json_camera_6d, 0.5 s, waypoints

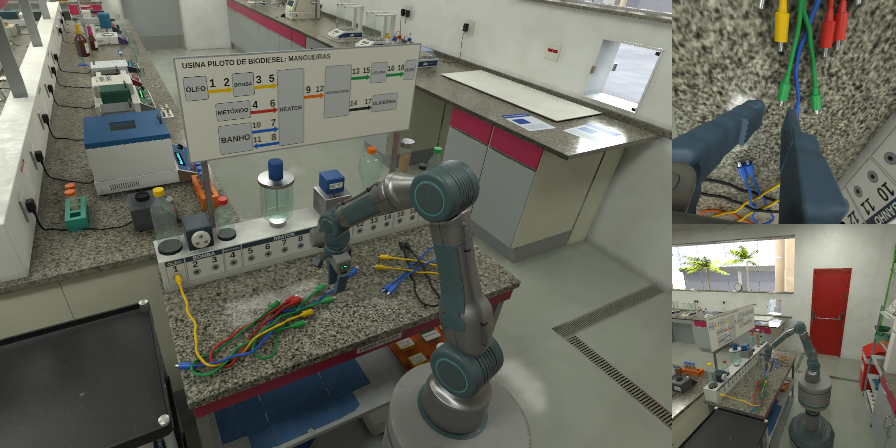R -6 178 1326, -4 76 65, -43 -60 67, 26. Base. Camera 962, 4 -83 -55
{"arm": {"position": [-0.006, 0.178, 1.326], "rotation": [-0.902, 0.255, -0.349, -0.430, -0.604, 0.671], "gripper": 0.026}, "base": [0.000, 0.000, 0.000]}

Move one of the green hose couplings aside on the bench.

{"arm": {"position": [-0.014, 0.195, 1.306], "rotation": [-0.903, 0.255, -0.345, -0.424, -0.651, 0.630], "gripper": 0.026}, "base": [0.000, -0.001, 0.000]}
